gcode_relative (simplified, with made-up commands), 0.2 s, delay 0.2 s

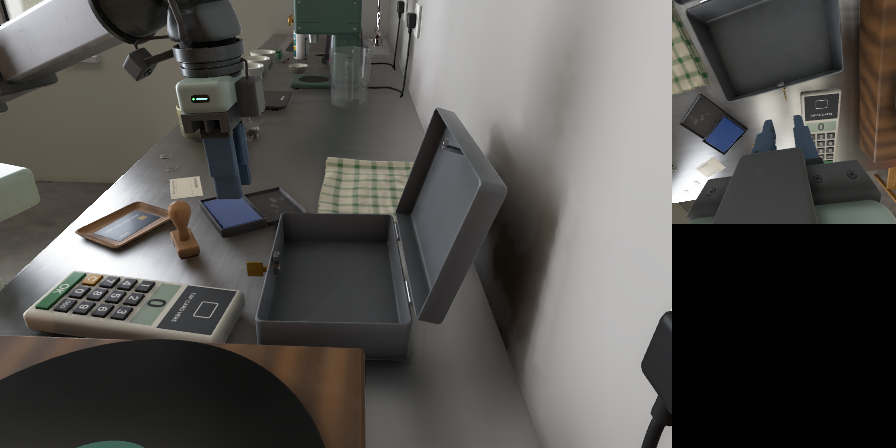R 836 -47 150, 8 2 -100, 26 -97 0, 28. Camera 1125 -487 380, -30 82 -48, 94 35 1

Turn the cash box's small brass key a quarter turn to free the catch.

G91 G1 X1.4 Y-0.9 Z-10.4 A0.0 B-0.4 C0.8 S27.9
